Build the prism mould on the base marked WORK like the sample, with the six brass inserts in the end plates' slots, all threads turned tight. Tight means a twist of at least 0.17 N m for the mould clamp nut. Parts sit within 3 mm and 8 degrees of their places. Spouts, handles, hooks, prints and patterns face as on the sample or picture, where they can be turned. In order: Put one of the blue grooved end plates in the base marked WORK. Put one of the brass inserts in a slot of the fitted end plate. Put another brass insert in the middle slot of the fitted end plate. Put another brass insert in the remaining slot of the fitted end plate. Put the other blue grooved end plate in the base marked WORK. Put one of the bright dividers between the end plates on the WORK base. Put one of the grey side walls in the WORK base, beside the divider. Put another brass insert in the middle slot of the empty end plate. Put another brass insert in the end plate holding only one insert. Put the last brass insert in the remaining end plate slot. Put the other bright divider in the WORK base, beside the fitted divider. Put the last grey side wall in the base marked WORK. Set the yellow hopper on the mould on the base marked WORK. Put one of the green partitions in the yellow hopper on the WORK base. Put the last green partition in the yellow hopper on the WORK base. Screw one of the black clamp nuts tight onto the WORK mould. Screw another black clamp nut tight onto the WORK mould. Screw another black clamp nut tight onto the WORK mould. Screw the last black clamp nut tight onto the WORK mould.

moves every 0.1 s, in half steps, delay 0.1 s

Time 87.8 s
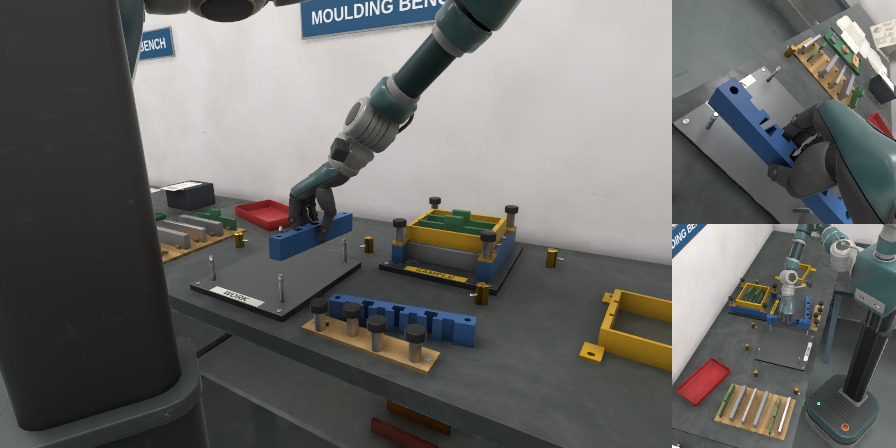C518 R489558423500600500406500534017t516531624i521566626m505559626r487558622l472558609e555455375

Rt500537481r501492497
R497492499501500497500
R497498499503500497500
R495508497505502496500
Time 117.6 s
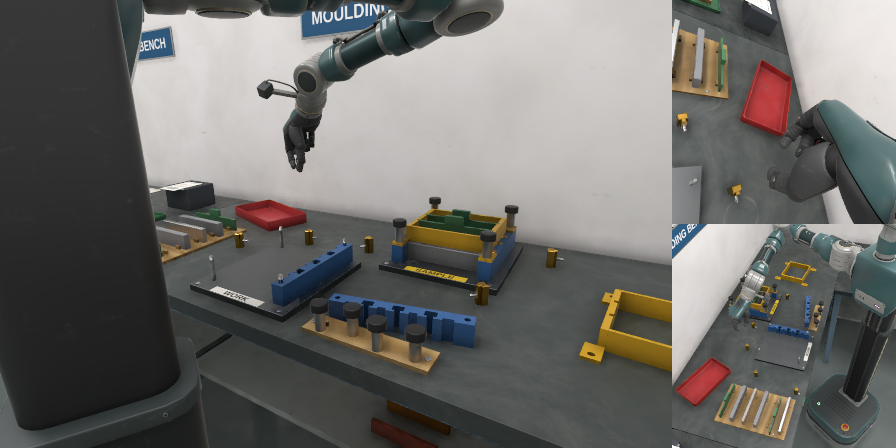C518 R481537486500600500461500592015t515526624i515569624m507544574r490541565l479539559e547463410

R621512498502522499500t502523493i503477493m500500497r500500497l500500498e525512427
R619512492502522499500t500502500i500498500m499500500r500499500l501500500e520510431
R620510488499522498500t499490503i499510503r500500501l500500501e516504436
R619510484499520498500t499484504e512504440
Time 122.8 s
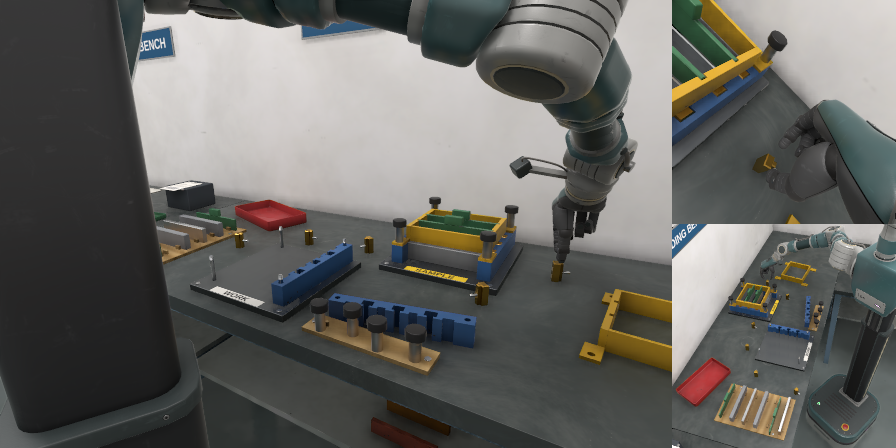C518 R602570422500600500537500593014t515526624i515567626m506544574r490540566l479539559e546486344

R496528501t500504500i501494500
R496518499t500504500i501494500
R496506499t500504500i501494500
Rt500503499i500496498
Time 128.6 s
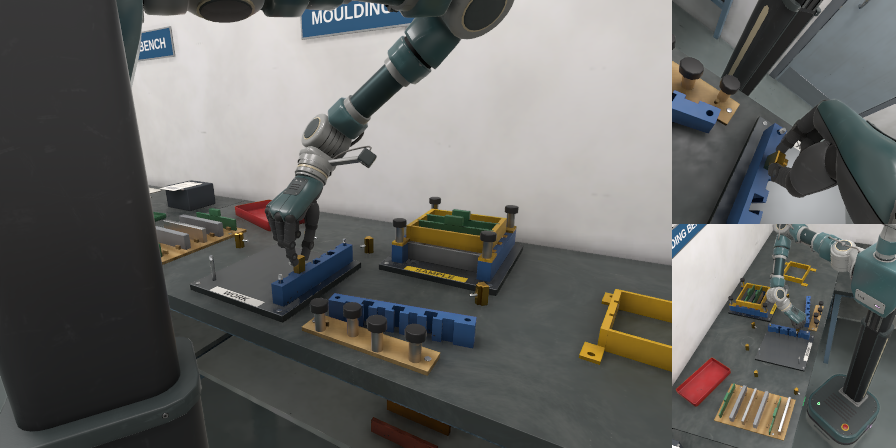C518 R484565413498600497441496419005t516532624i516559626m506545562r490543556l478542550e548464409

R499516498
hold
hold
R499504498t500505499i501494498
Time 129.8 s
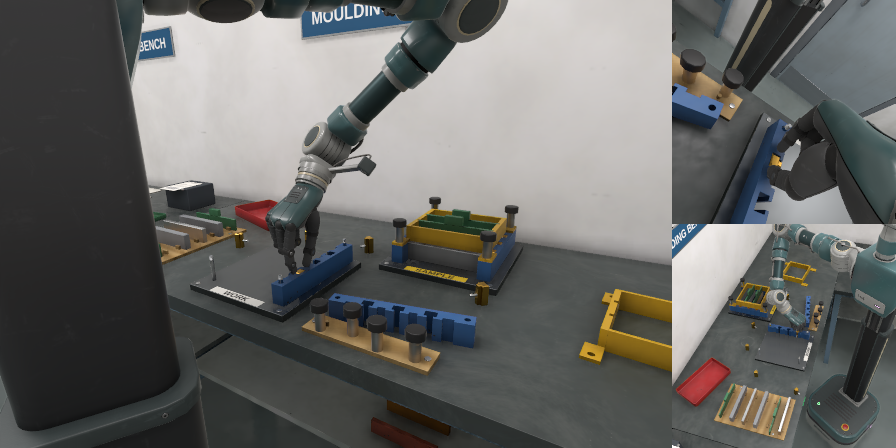C518 R483567414498600497442496419016t516525624i515567625m506544564r490543558l478541552e547464410

R480474565500508500500t499500500i500501500m500499507r500498505l500499503
R470480591500512500500m500500506r500500504
R461484602500514500500t500502500i500499500m500500503r500501503l500500502
R446488596500518500500m500500502r500500502
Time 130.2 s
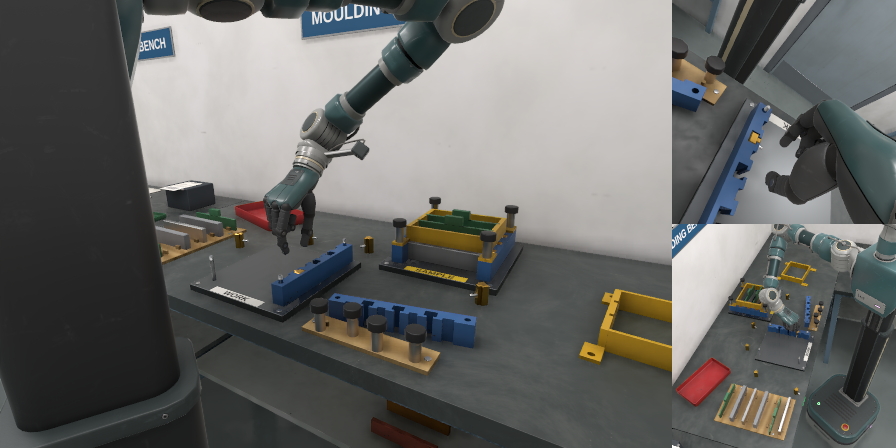C518 R479562429498600497436496423019t515523624i515571625m506543572r490541563l478540556e543466417

R435492579502522499500r500500502
R425494536502524499500l500500502
R420496493503522501500r500500501
R421500449503520501500
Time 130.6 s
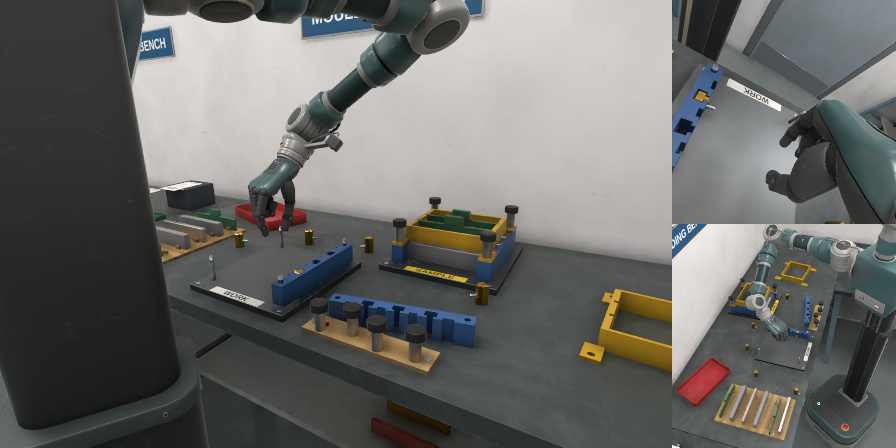C518 R467561443498600497426496432018t515524624i515571626m507543574r490541565l478540558e538467425

R424504419501520502500e488502514
R433512406500518500500l501499501e486506515
R443514411500514500500e484514516
R460514427501508502500e489512512
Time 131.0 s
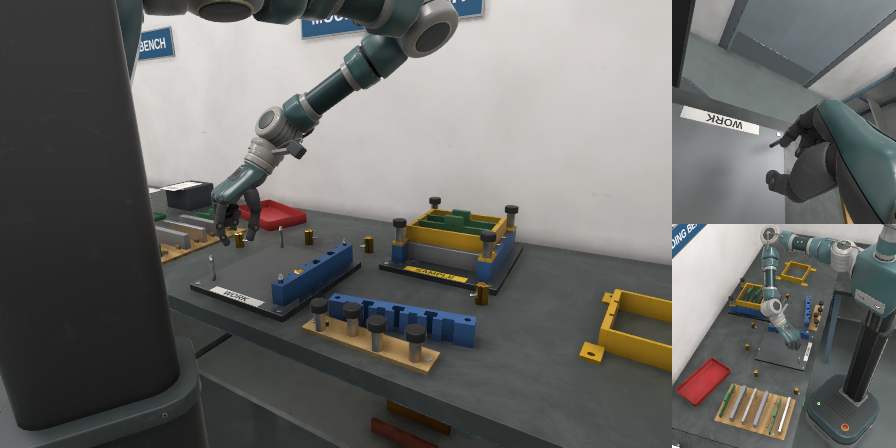C518 R451562430498600498418497443018t515524624i515571626m507543574r490541566l478539559e535468429

R476508449501504502500
R487504473
hold
hold
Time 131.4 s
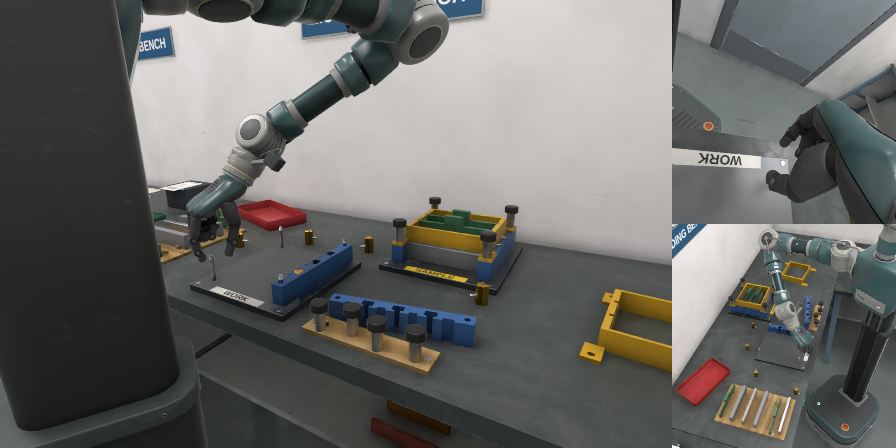C518 R445564419497600499415497447018t515524624i515571626m507543574r490540566l479539560e532471432

hold
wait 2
R501500496
hold
hold
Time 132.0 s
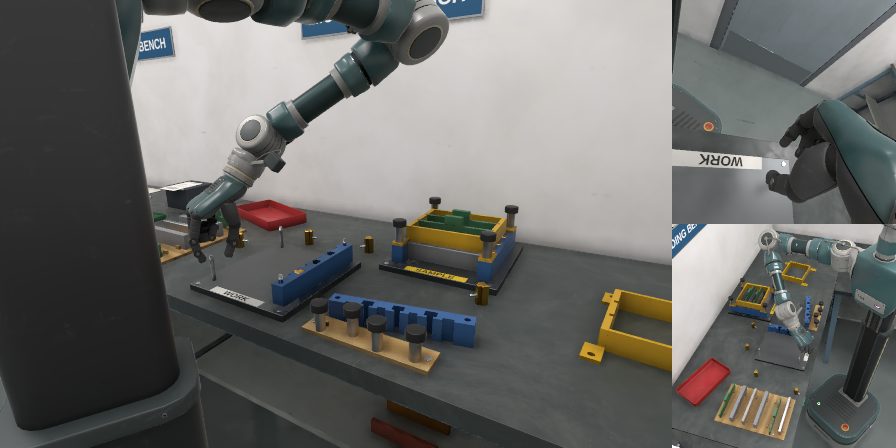C518 R446564419497600498415497447018t515524624i515571626m507543574r490540566l479539560e532471432

hold
B500501498
B501505492
B501511482
B502517471
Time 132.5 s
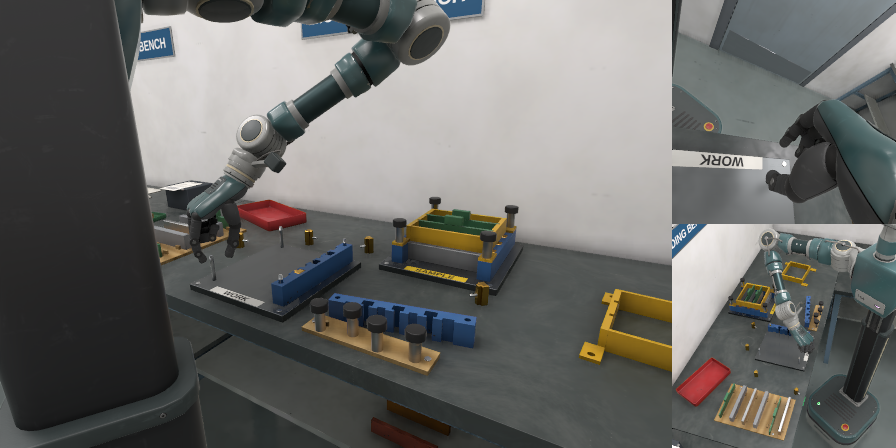C518 R446564418497600498415497448018t515524624i515571626m507543574r490540566l479539560e532471429

B503523462
R497500497500502500500 B504528453
B505532445
B506536438
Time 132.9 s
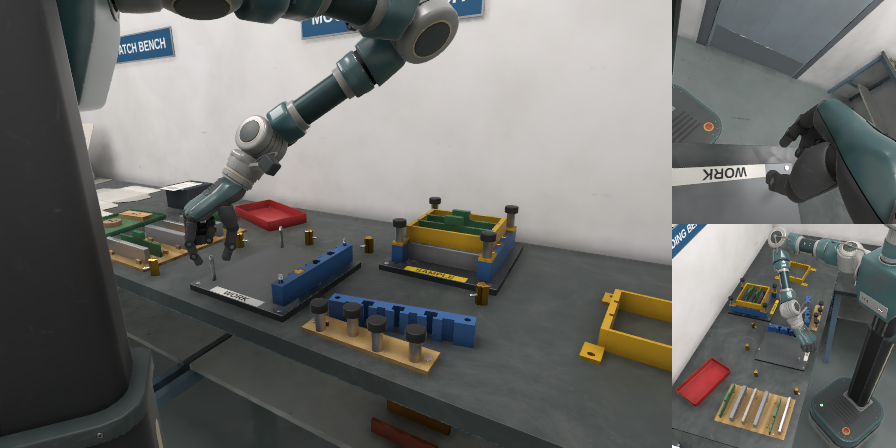C518 R445564414497600499409497459018t515524624i515571626m507543574r490540566l479539560e532471413

R499498496 B507539432
B507542427
B508545422
B509547419
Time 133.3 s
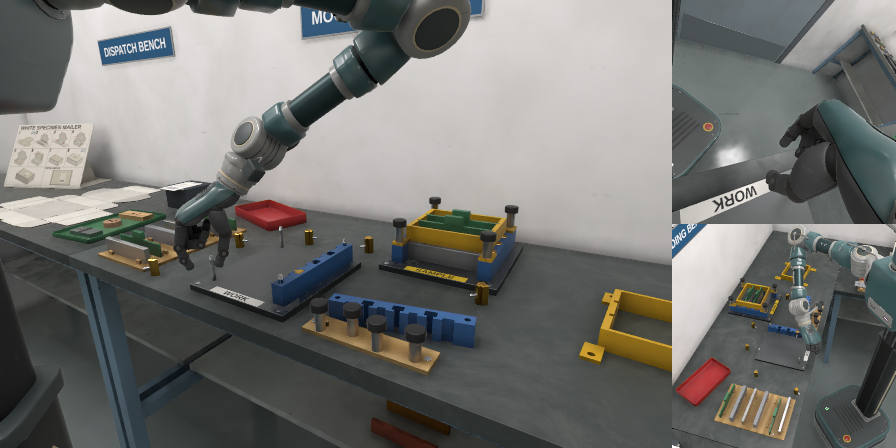C518 R443564408497600499403497476018t515524624i515571626m507543574r490540566l479539560e529471394

R497500499 B509548417
B509548417
B509547417
B509546419
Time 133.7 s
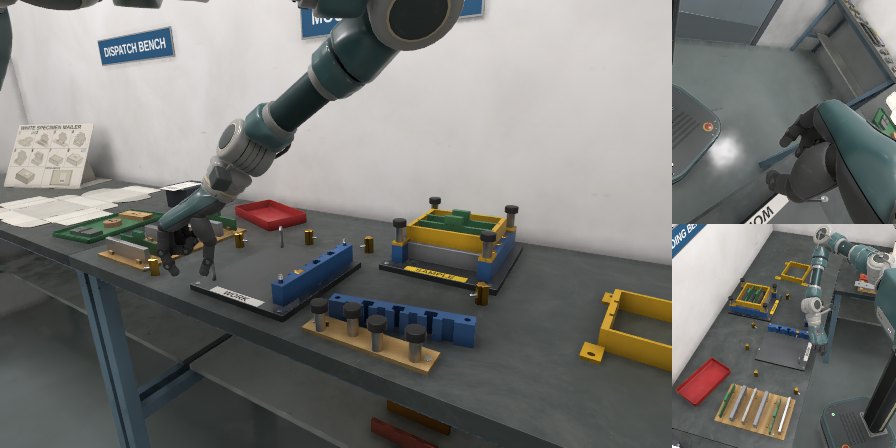C518 R438564401497600500400497500018t515524624i515571626m507543574r490540566l479539560e519471366

B508545422
B507543426
B506540431
B506536437
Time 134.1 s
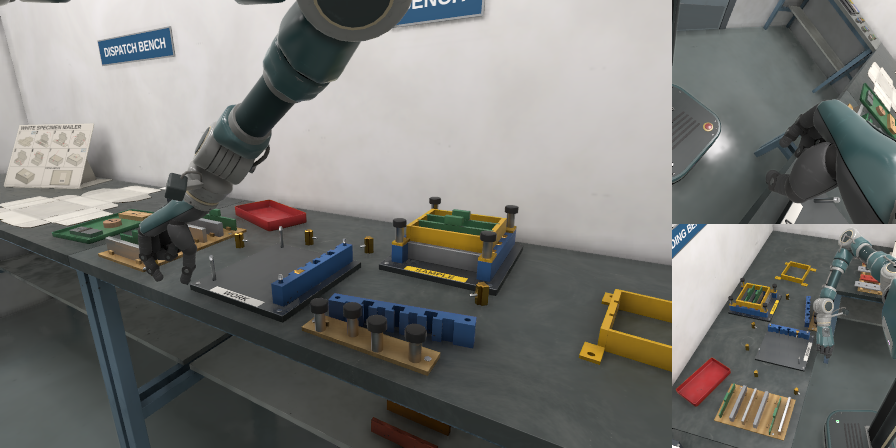C518 R433564395497600501403497523018t515524624i515571626m507543574r490540566l479539560e503471343

B505532445
B504527453
B503522461
B503517470
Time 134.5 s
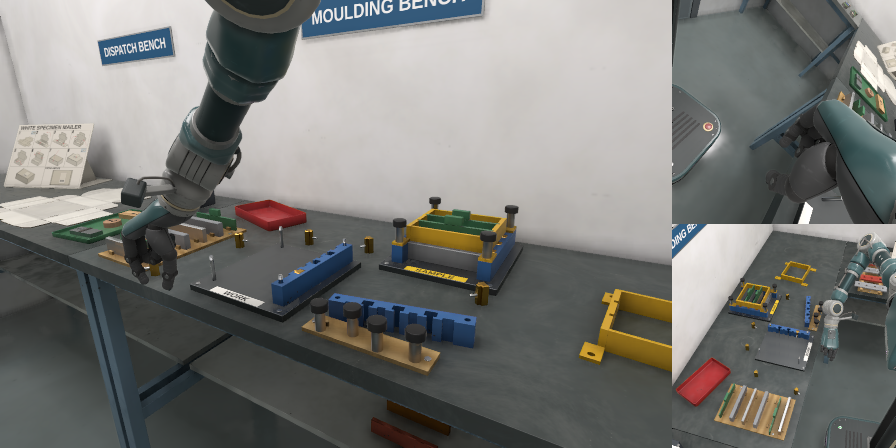C518 R428564392497600502408497539018t515524624i515571626m507543574r490540566l479539560e489471329

B502512479
B500506490
hold
hold
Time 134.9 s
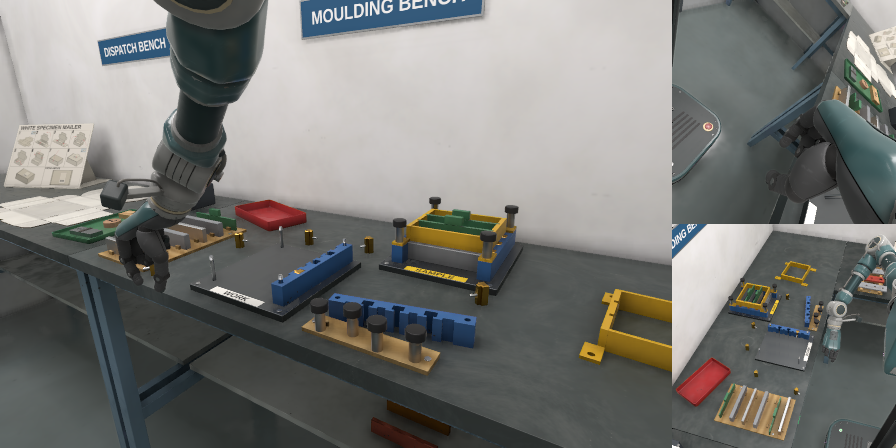C518 R426564391497600502411497545018t515524624i515571626m507543574r490540566l479539560e482471323

hold
hold
R492500502
R479500507500504500500
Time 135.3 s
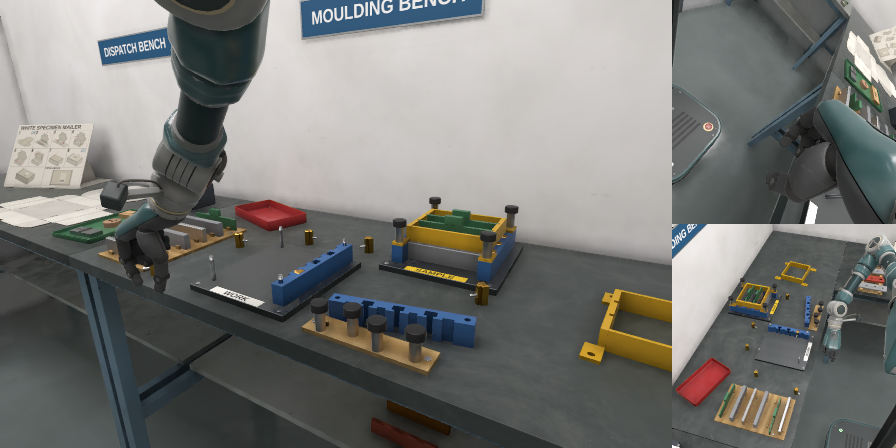C518 R426564391497600502411496545018t515524624i515571626m507543574r490540566l479539560e483471324

R462500514500510500500
R438500530497516499500e508526537
R419500544497520499500e500556548
R410500562500526500500e491584551
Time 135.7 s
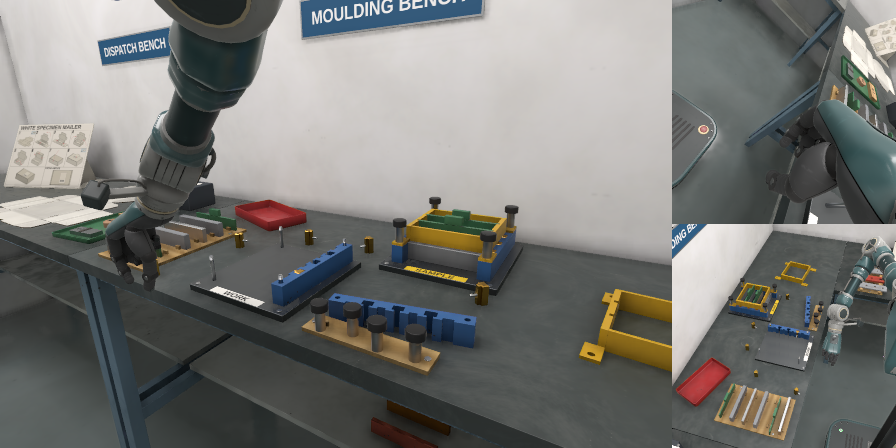C518 R420565394498600501414497550018t515524624i515571626m507543574r490540566l479539560e483473329

R414502579500532500500e482598562
R429502595500536500500
R450502608499538498500
R473502613497536499500
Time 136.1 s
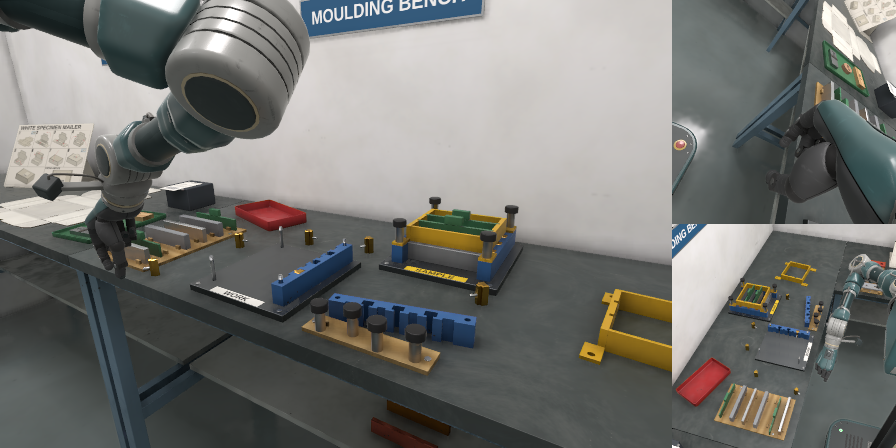C518 R403565410498600501426498568018t515524624i515571626m507543574r490540566l479539560e480493343

R490504616497534499500
R508508606500530500500
R517514593500524500500
R516522564499516498500
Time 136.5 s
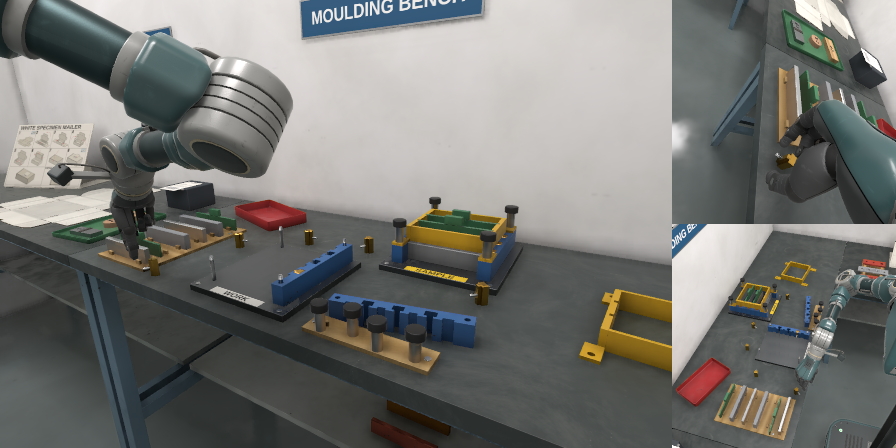C518 R400566434499600499445500583018t515524624i515571626m507543574r490540566l479539560e474503360

R509524535502508499500e491506519
R504518511
hold
R497500499499500498500
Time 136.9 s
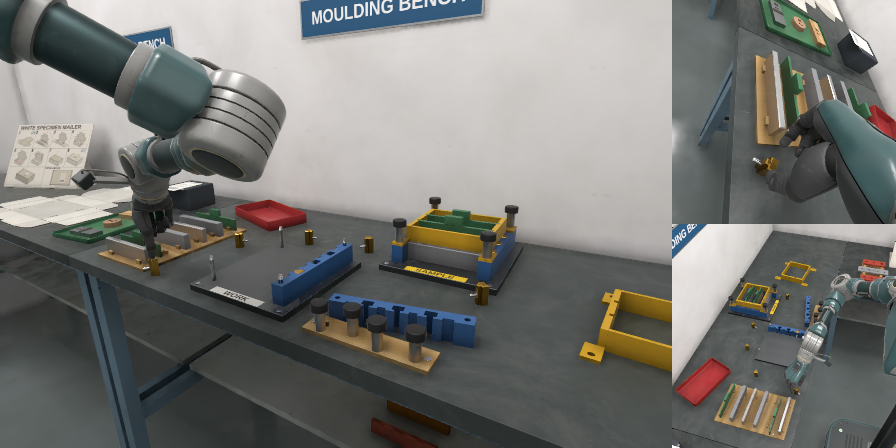C518 R403571444499600499451500587018t515524624i515571626m507543574r490540566l479539560e472505365

hold
hold
R501508497500504500500t500502500i500497500
R503516497502506499500t500505500i500494500
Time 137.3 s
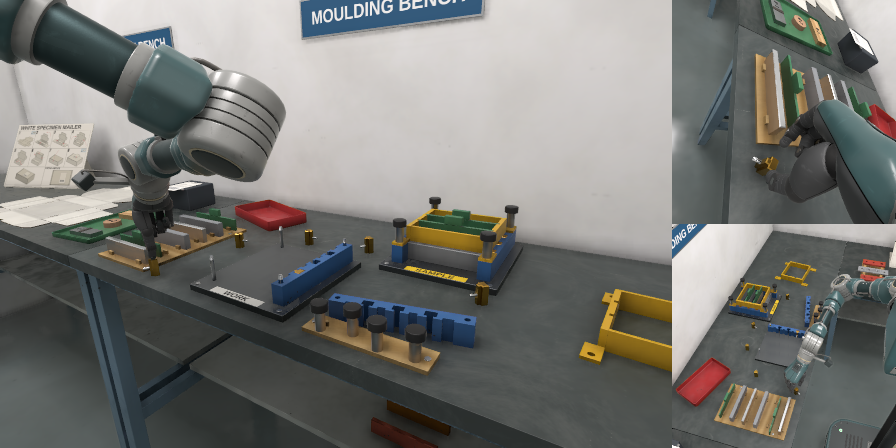C518 R403571444500600499451501587018t515524624i515571626m507543574r490540566l479539560e472505365

R503524497
R500526500t500504500i500494500
R497518499t500504500i501494500
Rt500504500i501494500
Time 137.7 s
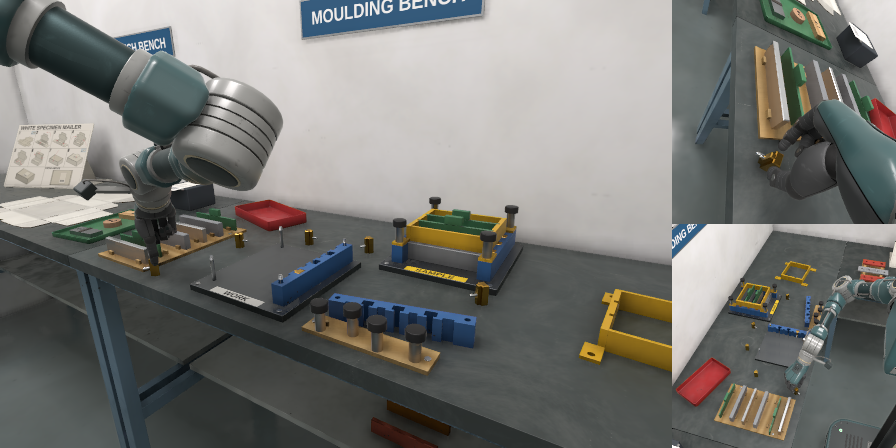C518 R404575443500600500454500589011t515528624i515565626m507543574r490540566l479539560e471508364

Rt500504500i501494500
Rt500504500i500498500
Rt500503499i500496498l500500499
R498500501t500508498i501492497m500500498r500500498l500500498
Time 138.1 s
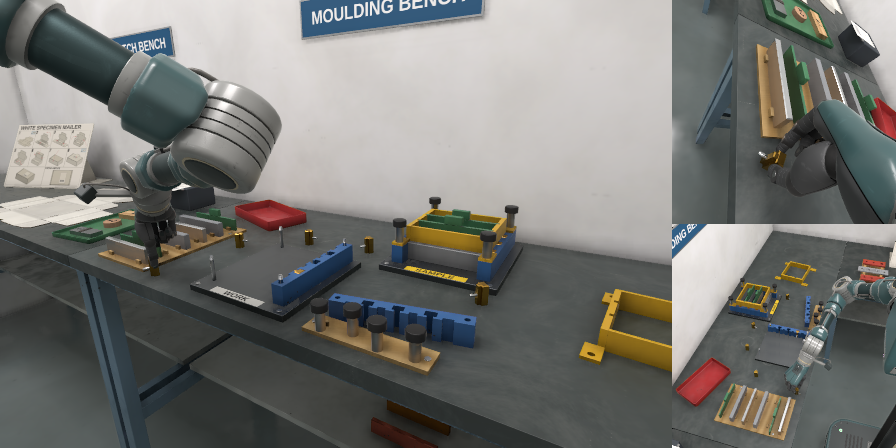C518 R404576443500600500454500589006t515531625i516560626m507543574r490540566l479539560e470508364

Rt501511496i502488495m500500497r500500497l501500497
R498496501i502489496m500500497
R502482499500502500500t501512497i502488497m500500497r500500497l501501497
R510464497500504500500t501512497i502489497m500500497r500500497
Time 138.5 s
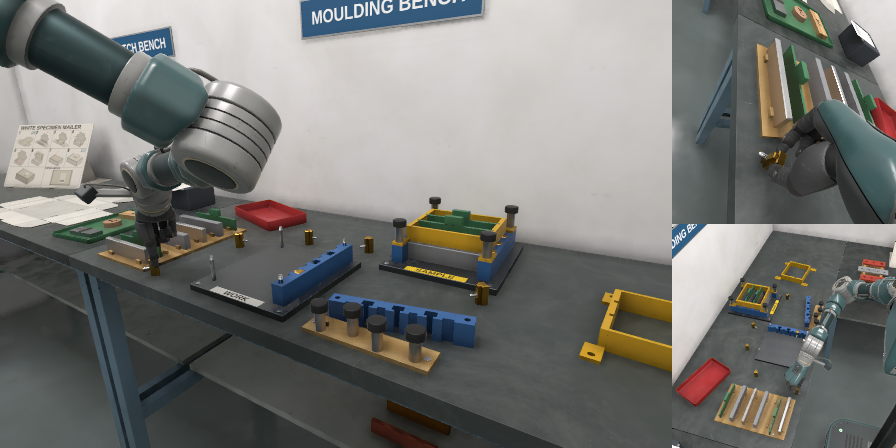C518 R404576443500600500454500589004t515532624i516559625m507543571r490540563l479539557e470508364

R537452491500514500500m500500497l500500498
R566446484500524500500m500500497r500500497l500500498
R591448478499534498500
R604454476499538498500m500500497r499500497l500501498
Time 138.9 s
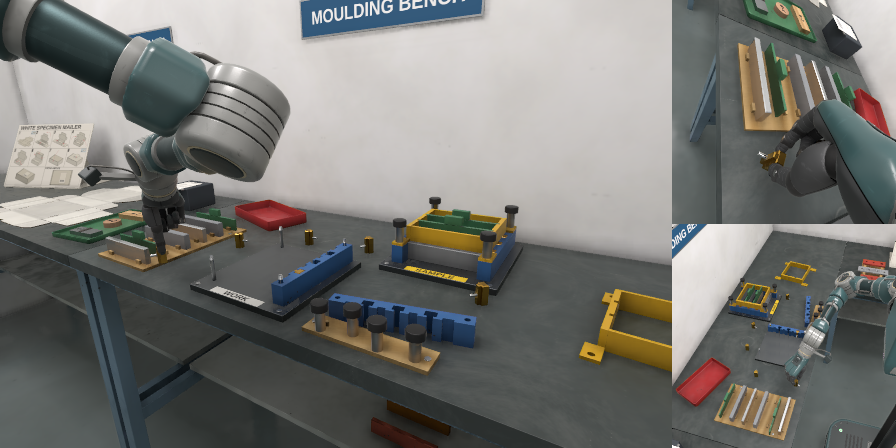C518 R412567442500600500463500593004t515532624i517559626m507544568r491540560l479539555e475503358

R609460474500540500500e526450429
R612462475500542500500m500500497r500501498l500501498
R614472477500542500500
R616486474498542501500
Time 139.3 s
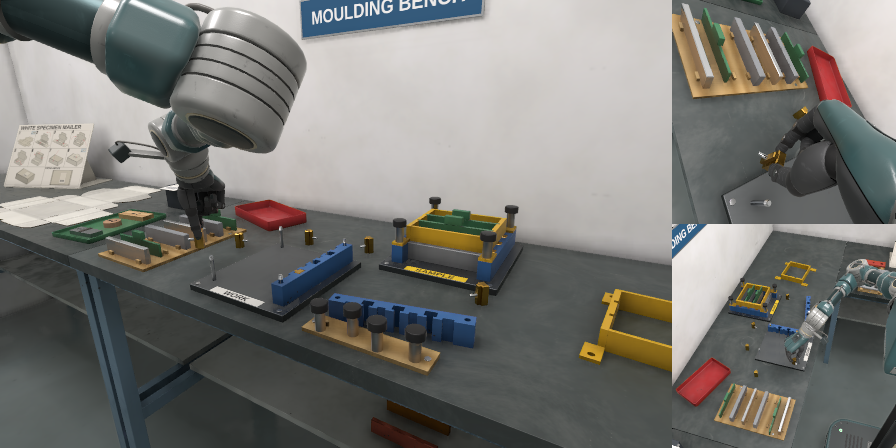C518 R438557436500600500495500600004t515532624i517559626m507544564r490541557l479541552e480491339

R618494474500544500500m500501499r499501499l500501499
R618496474500544500500
R618500474499544498500
R616500474499542498500t502511497r500502499
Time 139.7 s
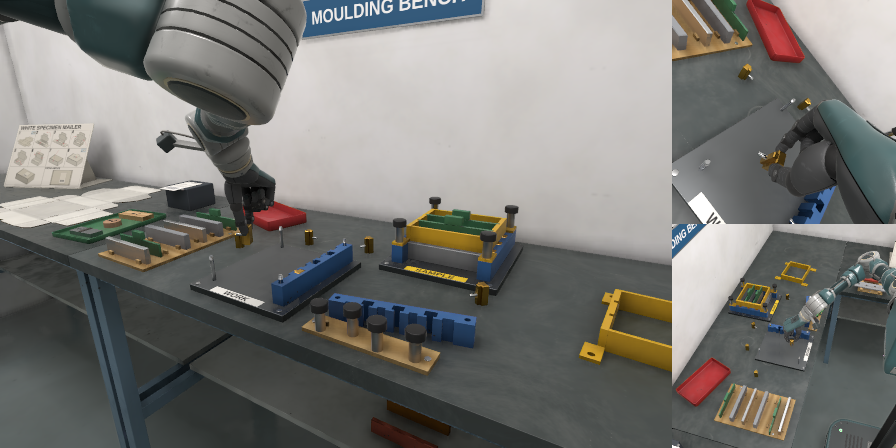C518 R461556431499600500523500597004t515532624i517559626m507544563r490542556l478541551e481487331

R608504477500540500500
R594508479500536500500e502484485
R567516485499526498500
R537518492501514497500
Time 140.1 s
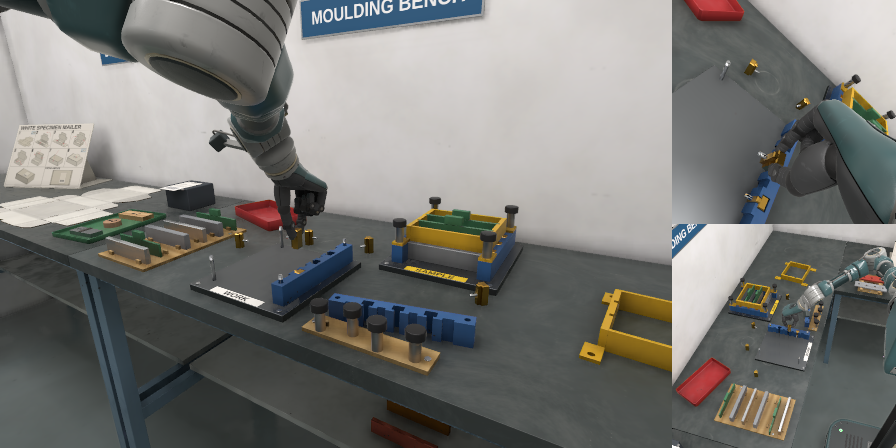C518 R486558425499600500552500585005t516532624i517559626m507545563r490543556l478542551e481483325

R511514496
R499504498500502500500
hold
hold
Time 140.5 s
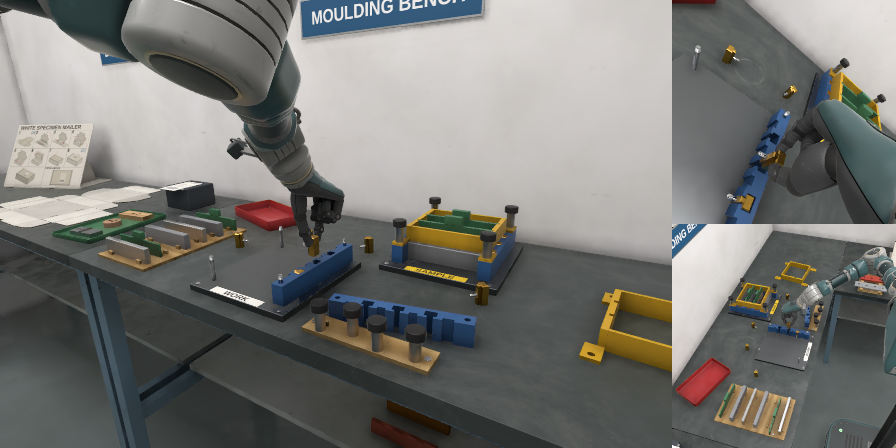C518 R489560424500600500556500583005t516532624i517559626m507545563r490543556l478542551e481484325

hold
hold
R497504499499502498500
R499508498499504496500
R499510498501504496500
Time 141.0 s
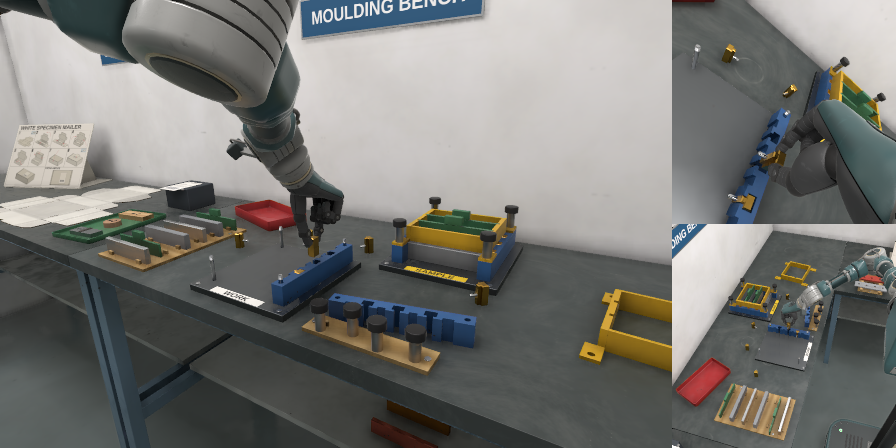C518 R489561424500600500556500583005t516532624i517559626m507545563r490543556l478542551e481484326

R501508497501504497500
R499510498
R498512501
R498518501
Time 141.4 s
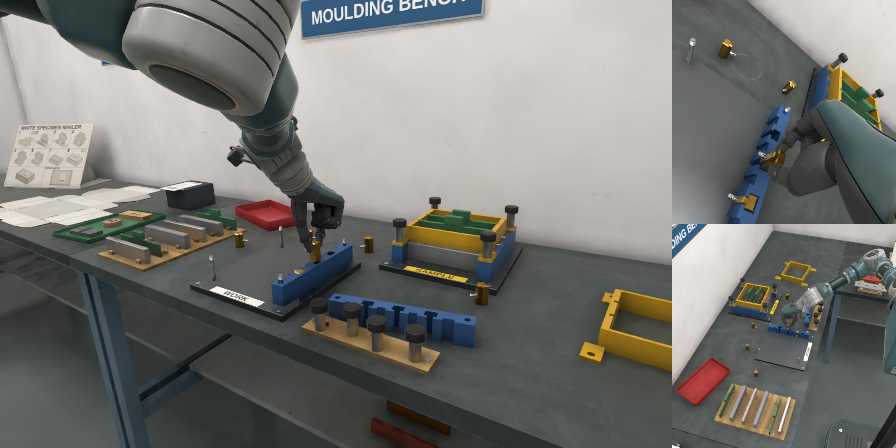C518 R490563424502600501558499581005t516532624i517559626m507545563r490543556l478542551e480485326

R497522499
R497524499
R497522499
R497514499
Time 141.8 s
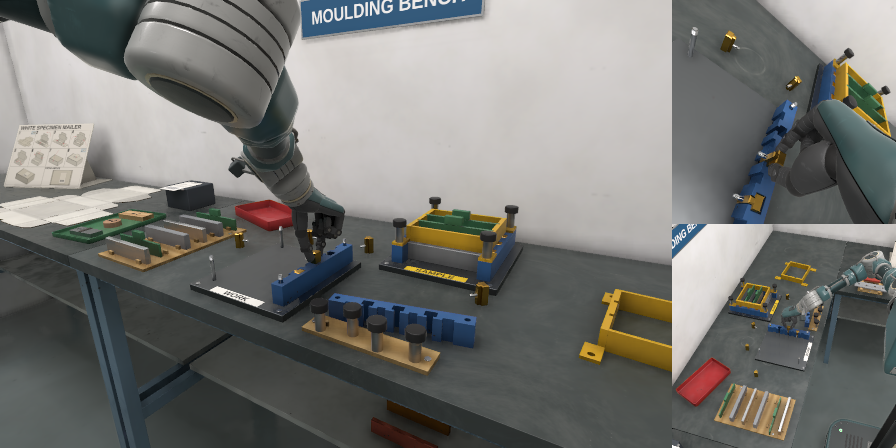C518 R490568424502600500558499581005t516532624i517559626m507545563r490543556l478542551e480488327

hold
hold
Rt502509497i501492497
R497502499t501503499i500497499
R497500499t500499500i500501500
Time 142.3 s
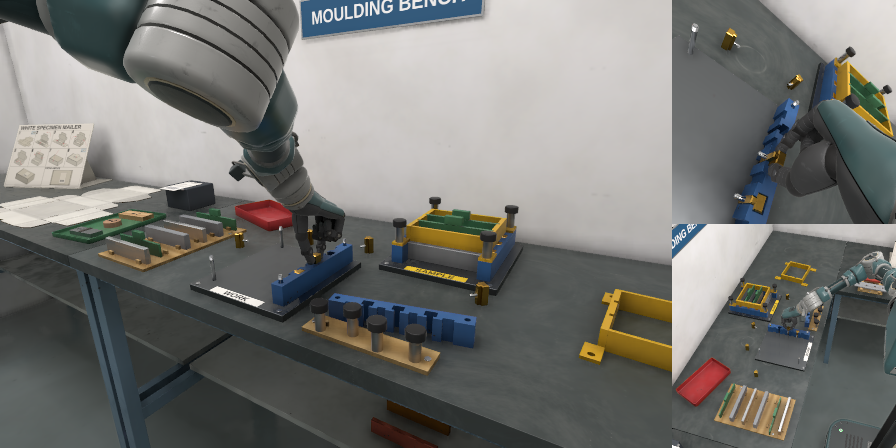C518 R490569424502600500558499581005t516532624i517559626m507545563r490543556l478542551e480488327

Rt500498500i500501500
Rt500498500i500502500
R497496499t500497500i500502500
R501484497500502500500t500494500i499507500m500500502r500499501l500499501
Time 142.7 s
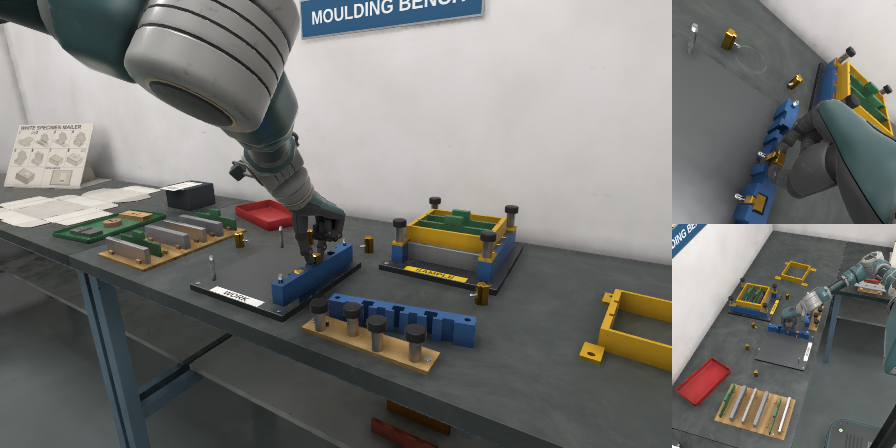C518 R490569424502600500558499581007t516530624i517561626m507545563r490543556l478542551e480488327

R513470494500506500500t500491500i499510499m500497504r500499502
R539468486500514500500t500495500i499507499m500500506r500498506l500499504
R569474478500522500500m500500506r500499504
R595488470500528500500m500500506r500498507l501499506
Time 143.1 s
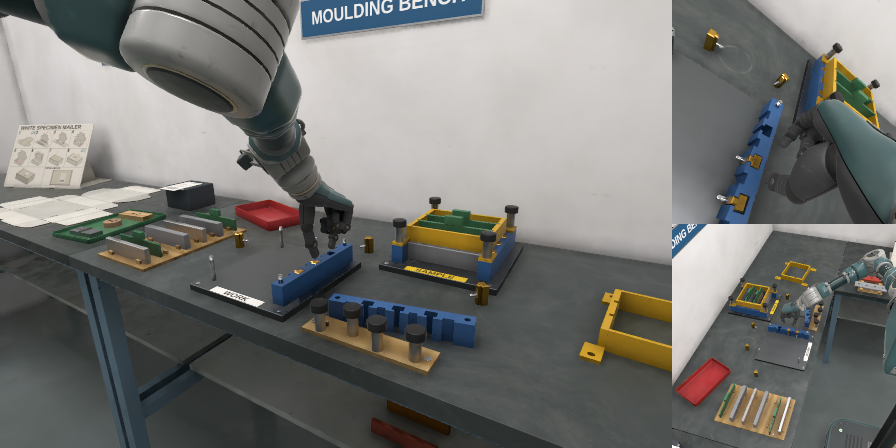C518 R496564422501600500564499577019t515523624i516570625m507543568r490541559l478540553e480486326

R607496468500532500500m499500505r500499505
R611502465500534500500l501499504e504492505
R611502465500534500500r500500502
R613502465502534499500m500500501
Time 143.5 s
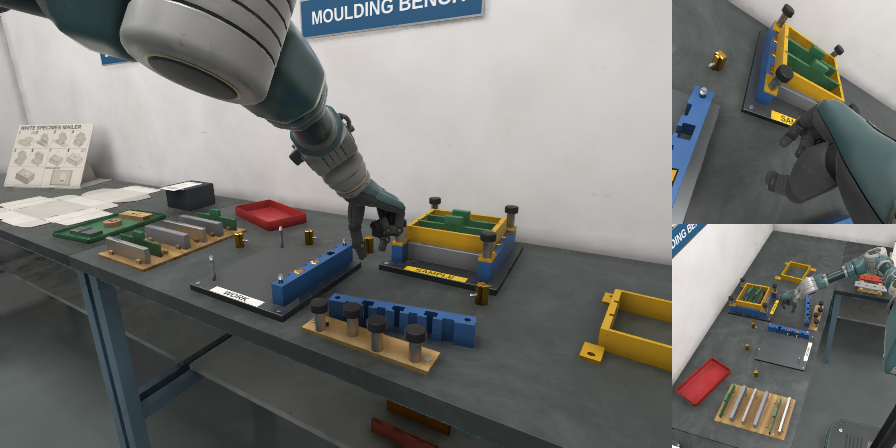C518 R519564415501600500580499560019t515523624i515571625m506543573r490540565l479539559e480483325

R611504465502534499500
R611504465499534498500
R611504465499534498500
R601508468500532500500
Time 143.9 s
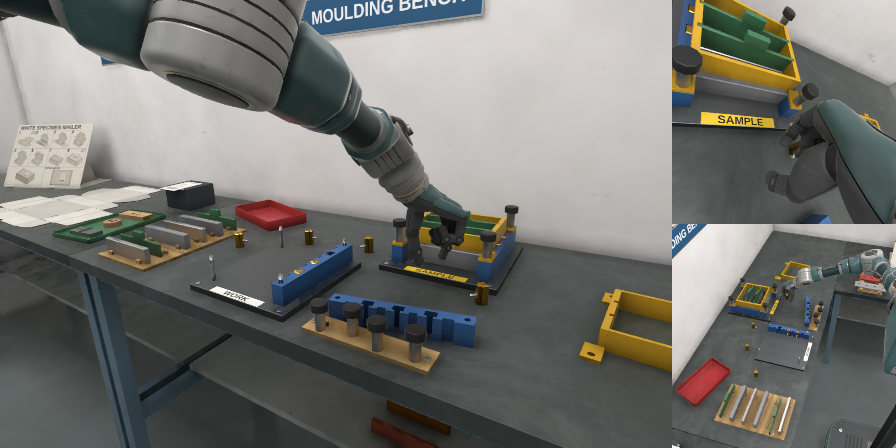C518 R543565407501600500592499539019t515523624i515571625m506543574r490540566l479539559e481485329

R585516471500528500500
R557522482501518497500
R529524491501510497500
R509516495499504498500
